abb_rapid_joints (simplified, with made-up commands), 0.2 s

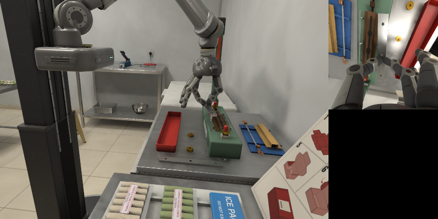R joints -41 49 -49 110 42 52 118, 586 24 144, 5 1 -100, -99 -14 -5, 1, tips 0 -15 176, 30 94 177, 0 9 178, -30 94 177. Torso joints 944. Base. Camera 499 -794 366, -10 94 -32, 99 11 3
MoveAbsJ [-41.2,48.9,-49.3,110.4,41.8,51.6,118.3], v10, fine, tool0;
g_MoveTo 0.7;
Set_thumb [0.0,-14.9,176.2];
Set_index [30.3,93.7,176.8];
Set_middle [0.0,9.1,177.6];
Set_ring [-30.3,93.6,176.8];
Set_torso [944.5];
Set_base [0.0,0.0,0.0];

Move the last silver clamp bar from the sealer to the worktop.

MoveAbsJ [-42.4,41.0,-45.0,119.8,40.3,43.9,101.9], v400, fine, tool0;
g_MoveTo 0.0;
Set_thumb [0.0,22.1,153.2];
Set_index [30.3,93.2,177.3];
Set_middle [0.0,-39.8,139.7];
Set_ring [-30.3,93.9,176.7];
